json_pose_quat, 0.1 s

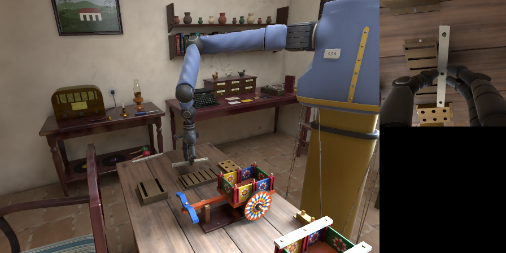R 604 -539 95, 1 0 -100, -50 -86 0, 16, tips 0 -20 176, 15 17 177, -15 18 177. Base. Camera 1353 223 676, -66 -67 -34, -70 71 -4
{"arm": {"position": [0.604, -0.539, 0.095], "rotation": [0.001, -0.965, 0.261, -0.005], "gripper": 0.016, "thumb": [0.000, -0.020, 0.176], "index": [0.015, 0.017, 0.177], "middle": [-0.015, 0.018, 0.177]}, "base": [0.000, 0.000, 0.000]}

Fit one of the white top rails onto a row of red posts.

{"arm": {"position": [0.608, -0.492, 0.117], "rotation": [0.000, -0.968, 0.253, 0.000], "gripper": 0.001, "thumb": [0.000, -0.009, 0.172], "index": [0.015, 0.009, 0.174], "middle": [-0.015, 0.010, 0.174]}, "base": [0.000, 0.000, -0.001]}
